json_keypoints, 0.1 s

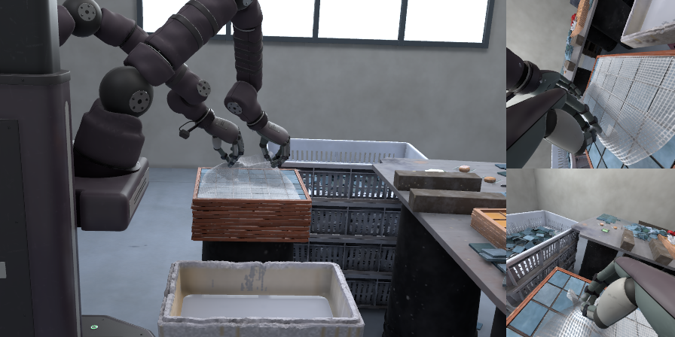R 506 -558 670, 37 1 -93, 2 -100 0, 0, tips 14 34 139, 21 44 142, 5 44 141, -13 42 136, -27 44 121. L 489 -422 667, 47 -14 -87, 27 96 -1, 0, tips 14 -46 137, 23 -46 142, 4 -42 140, -13 -42 136, -27 -44 121. Camera -1163 -422 1100, 96 -4 -26, -4 -100 3
{"right": {"points": [461.3, -558.7, 781.8, 505.6, -548.0, 670.4, 505.9, -568.0, 670.4], "thumb": [14.1, 34.0, 139.5], "index": [20.7, 44.2, 141.6], "middle": [4.8, 44.0, 140.6], "ring": [-12.5, 42.4, 136.2], "little": [-27.2, 44.4, 120.8]}, "left": {"points": [432.7, -405.3, 771.4, 492.2, -412.5, 667.0, 486.8, -431.8, 667.2], "thumb": [13.7, -46.0, 136.6], "index": [22.9, -45.9, 142.4], "middle": [3.7, -41.9, 140.2], "ring": [-12.5, -42.3, 136.2], "little": [-27.3, -44.4, 120.8]}}

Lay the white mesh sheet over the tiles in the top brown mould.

{"right": {"points": [496.0, -558.0, 766.4, 537.1, -547.1, 653.8, 537.5, -567.1, 653.7], "thumb": [18.7, 65.3, 126.2], "index": [17.9, 24.6, 130.5], "middle": [5.0, 34.0, 135.2], "ring": [-12.5, 42.9, 136.2]}, "left": {"points": [467.2, -404.8, 756.5, 523.4, -412.8, 650.3, 518.0, -432.0, 650.8], "thumb": [18.2, -68.9, 125.3], "index": [17.3, -25.9, 130.7], "middle": [4.8, -32.6, 135.2], "ring": [-12.5, -42.9, 136.2]}}
